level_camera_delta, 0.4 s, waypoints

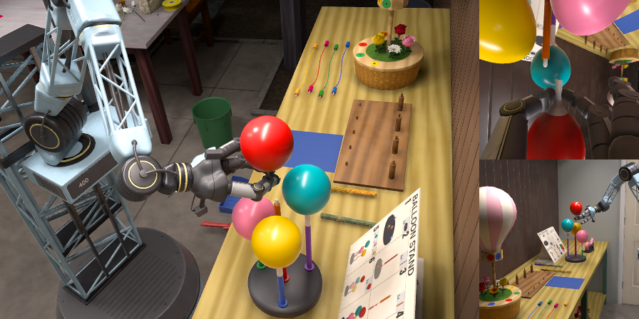R -25 705 749, 89 35 30, -32 0 95, 6, tips 0 -18 175, 30 98 175, 0 12 177, -30 98 175. Base. Camera 1890, -8 66 75, 99 12 0

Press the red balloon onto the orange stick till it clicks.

R505507471500499500494t500526487i500500500m500459474r500500500 B500500500
